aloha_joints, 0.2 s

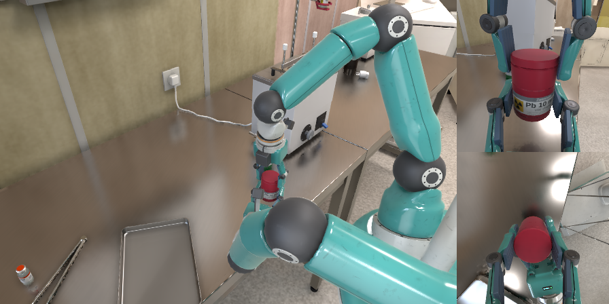R joints -11 17 116 -31 60 146, 403 -215 128, -7 -14 -99, -91 42 0, 49. L joints -19 68 100 92 70 16, 402 -221 81, -22 -98 0, -98 22 0, 48. Torso joints 538. Camera 420 463 710, 11 -80 -60, -99 -14 0
[-0.334, 1.195, 1.753, 1.603, 1.218, 0.287, 0.50, -0.184, 0.304, 2.031, -0.547, 1.051, 2.541, 0.52, 0.538]

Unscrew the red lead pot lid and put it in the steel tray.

[-0.334, 1.195, 1.757, 1.604, 1.218, 0.282, 0.40, -0.205, 0.275, 2.070, -0.591, 1.017, 2.303, 0.41, 0.538]
